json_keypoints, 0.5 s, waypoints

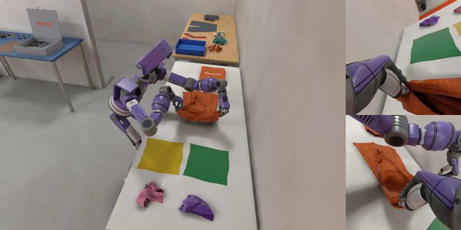R 370 9 978, 0 0 -100, 63 78 0, 0, tips 15 41 124, 22 51 126, 3 50 125, -13 47 122. L 691 97 978, 0 0 -100, -67 74 0, 0, tips 14 -34 124, 21 -50 126, 2 -49 127, -13 -48 123. Base. Camera 845 -1099 1956, -32 68 -66, 90 43 2
{"right": {"points": [369.5, 9.2, 1098.1, 363.3, 0.9, 978.1, 375.9, 16.5, 978.1], "thumb": [14.8, 40.5, 124.0], "index": [21.7, 51.2, 125.9], "middle": [2.7, 50.0, 124.7], "ring": [-12.9, 47.1, 122.0]}, "left": {"points": [690.8, 96.7, 1098.5, 684.2, 104.6, 978.5, 697.9, 89.6, 978.5], "thumb": [13.9, -34.3, 124.4], "index": [21.2, -49.8, 125.5], "middle": [1.9, -49.4, 126.7], "ring": [-12.8, -48.5, 122.7]}, "base": [0.0, 0.0, 0.000]}

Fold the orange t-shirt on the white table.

{"right": {"points": [369.2, 10.0, 1098.2, 363.0, 1.6, 978.3, 375.6, 17.2, 978.2], "thumb": [20.0, 75.6, 104.8], "index": [18.7, 28.2, 113.7], "middle": [4.7, 41.1, 119.1]}, "left": {"points": [690.9, 97.1, 1098.6, 684.4, 104.8, 978.6, 697.9, 90.0, 978.6], "thumb": [19.4, -72.1, 106.2], "index": [18.3, -26.5, 113.4], "middle": [5.6, -35.7, 119.2], "ring": [-12.3, -46.5, 121.8]}, "base": [6.2, -21.6, 0.000]}
